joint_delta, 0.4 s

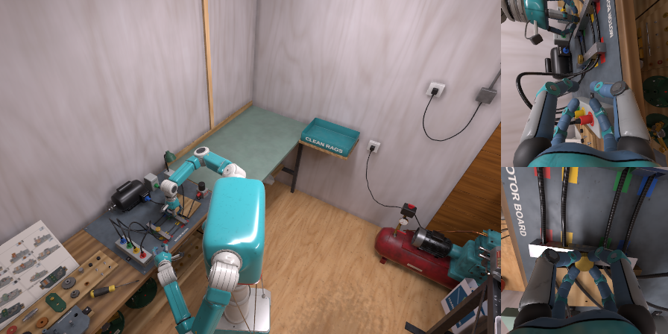R joints 54 60 -61 117 75 -87 132, 389 -249 910, 0 2 -100, 40 -92 -2, 21, tips 0 -16 121, 16 0 121, 0 19 122, -19 0 122. L joints 15 30 -41 123 -137 39 -138, 385 16 945, 43 -84 -34, -79 -17 -59, 27, tips 0 20 123, 20 0 123, 0 -20 123, -20 0 123. Torso joints 492. Base. Camera -60 821 2226, 1 -76 -65, -100 -5 4

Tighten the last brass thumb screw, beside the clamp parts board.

R504501495505499494470501t500498500i501500500m500501500r499500500 L500499500500499501500501t500500500i500500500m500500500r500500500 B500500500
